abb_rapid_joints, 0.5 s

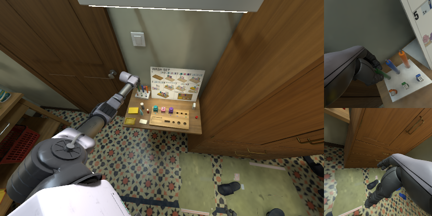R joints -41 21 129 5 -50 17, 270 -330 83, 0 0 -100, 100 0 0, 96, tips 15 -12 123, 26 105 124, 5 106 125, -16 106 122, -40 102 103. L joints 25 39 51 27 -47 13, 523 679 103, 0 0 -100, -83 -55 0, 10, tips 15 -33 124, 21 -59 125, 5 -57 125, -11 -40 64, -27 -38 57. Torso joints 539. Base. Head 45 60. Camera 207 47 856, 35 36 -87, 71 -70 0
T_ROB_R: MoveAbsJ [-41.2,20.9,128.7,5.5,-49.8,17.0], vmax, fine, tool0;
T_ROB_R: g_MoveTo 96.0;
T_ROB_R: Set_thumb [15.0,-12.1,123.1];
T_ROB_R: Set_index [25.9,105.5,124.4];
T_ROB_R: Set_middle [5.0,106.4,125.3];
T_ROB_R: Set_ring [-16.1,106.2,121.7];
T_ROB_R: Set_little [-39.7,102.0,103.2];
T_ROB_L: MoveAbsJ [24.9,39.0,50.7,27.2,-46.8,13.3], vmax, fine, tool0;
T_ROB_L: g_MoveTo 9.7;
T_ROB_L: Set_thumb [15.0,-33.1,124.1];
T_ROB_L: Set_index [21.5,-58.7,125.1];
T_ROB_L: Set_middle [5.0,-56.9,125.3];
T_ROB_L: Set_ring [-11.3,-40.0,63.9];
T_ROB_L: Set_little [-27.1,-37.6,57.4];
Set_torso [539.0];
Set_base [0.0,0.0,0.0];
Set_head [45.3,59.9];

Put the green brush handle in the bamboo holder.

T_ROB_R: MoveAbsJ [-41.4,21.1,128.7,5.5,-49.7,17.2], vmax, fine, tool0;
T_ROB_R: Set_thumb [15.0,-12.0,123.1];
T_ROB_R: Set_index [25.9,105.4,124.4];
T_ROB_R: Set_ring [-16.1,106.2,121.8];
T_ROB_L: MoveAbsJ [11.9,50.1,80.6,38.9,-60.0,16.8], vmax, fine, tool0;
T_ROB_L: g_MoveTo 0.0;
T_ROB_L: Set_thumb [16.1,-45.3,120.3];
T_ROB_L: Set_index [21.5,-53.1,123.2];
T_ROB_L: Set_middle [5.0,-50.4,122.3];
T_ROB_L: Set_ring [-11.4,-40.0,59.6];
T_ROB_L: Set_little [-27.1,-38.1,53.6];
Set_base [0.1,-0.2,0.0];
